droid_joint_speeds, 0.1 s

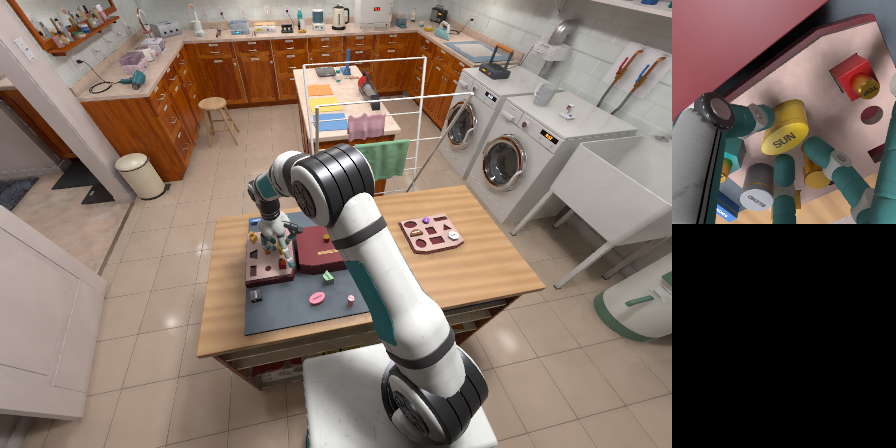R joints -27 43 88 -1 49 -64, 597 268 102, -1 -1 -100, -1 100 -1, 33, tips 0 -25 146, 111 -36 131, 15 20 147, -14 20 147, -108 -35 133. Torso joints 756. Base. Camera 20 174 839, 64 -13 -76, -19 -98 0

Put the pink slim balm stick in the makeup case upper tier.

[0.09, -0.36, 0.30, 0.00, 0.06, 0.04, 0.83, 0.000, 0.015, -0.005, 0.000, 0.000, 0.000, -0.005, -0.010, -0.005, 0.010, -0.010, -0.005, 0.000, 0.000, 0.000, -0.001, 0.000, 0.000, 0.00]
